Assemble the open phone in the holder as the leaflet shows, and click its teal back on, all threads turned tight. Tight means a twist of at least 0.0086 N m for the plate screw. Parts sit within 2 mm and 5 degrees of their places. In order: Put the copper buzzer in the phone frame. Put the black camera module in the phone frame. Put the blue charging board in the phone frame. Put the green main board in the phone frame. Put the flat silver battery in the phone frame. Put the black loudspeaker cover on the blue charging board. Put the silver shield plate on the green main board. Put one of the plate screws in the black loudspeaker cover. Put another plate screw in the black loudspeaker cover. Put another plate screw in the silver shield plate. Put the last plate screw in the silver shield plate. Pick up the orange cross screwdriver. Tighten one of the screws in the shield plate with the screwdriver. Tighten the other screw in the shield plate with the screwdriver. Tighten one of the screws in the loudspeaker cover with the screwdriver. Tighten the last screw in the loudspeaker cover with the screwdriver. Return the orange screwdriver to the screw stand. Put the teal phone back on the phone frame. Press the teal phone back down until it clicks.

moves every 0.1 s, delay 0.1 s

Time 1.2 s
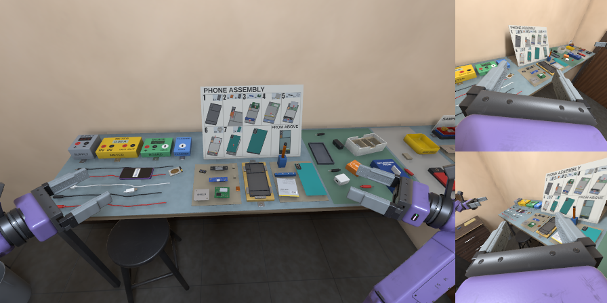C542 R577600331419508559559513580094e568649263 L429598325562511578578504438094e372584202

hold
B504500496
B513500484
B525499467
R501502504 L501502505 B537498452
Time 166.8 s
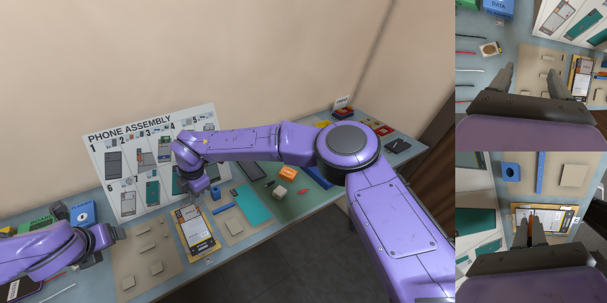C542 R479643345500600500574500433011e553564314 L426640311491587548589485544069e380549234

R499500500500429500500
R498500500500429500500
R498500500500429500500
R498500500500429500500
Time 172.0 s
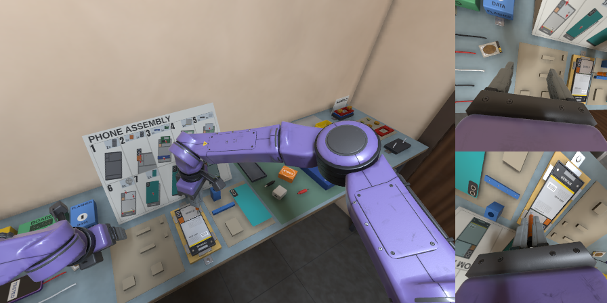C542 R479644345500600500461501408011e553564315 L425640312491587548589485544069e380549234

hold
hold
hold
R500500499
R500499499500497500500
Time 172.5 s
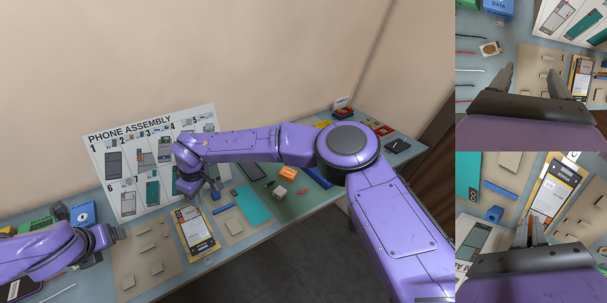C542 R479644345500600500457500410011e553564315 L425640312491587548589485544069e380549234

R500498500500478500500
R501498501500456500500
R501499501500440500500
R500500501500433500500
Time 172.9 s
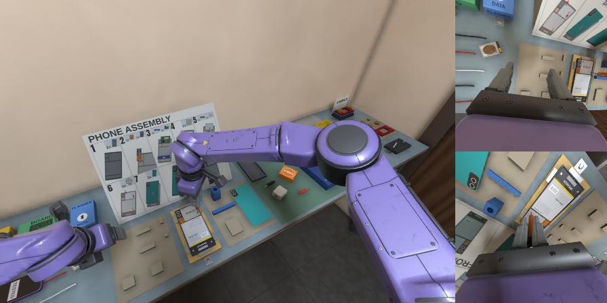C542 R479644345500600500485500401011e553564314 L426640311491587548589485544069e380549234

R500500502500430500500
R499500502500429500500
R499500501500429500500
R499500501500429500500
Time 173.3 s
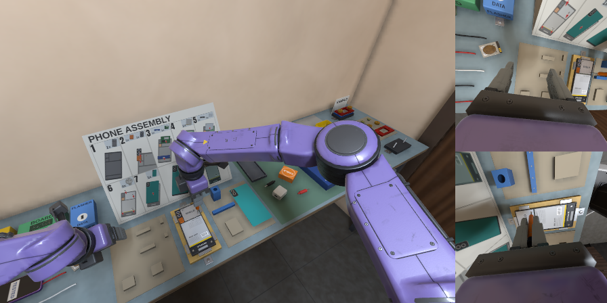C542 R479644345500600500559500420011e553564314 L426640311491587548589485544069e380549234

R499500500500429500500
R499500500500429500500
R499500500500429500500
R499500500500429500500
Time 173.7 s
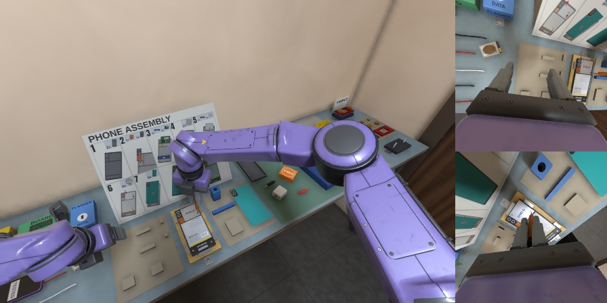C542 R478644345500600500599499488011e552564314 L426640311491587548589485544069e380549234

R499499500500429501500
R498499500500429501500
R499500499500429500500
R499500499500429500500
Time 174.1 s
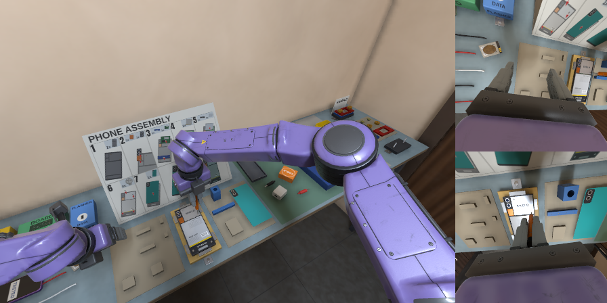C542 R478644345500600500570500571011e552564314 L425640311491587548589485544069e380549234

R499500498500429500500
R499500498500429500500
R500500498500429500500
R501500499500429500500
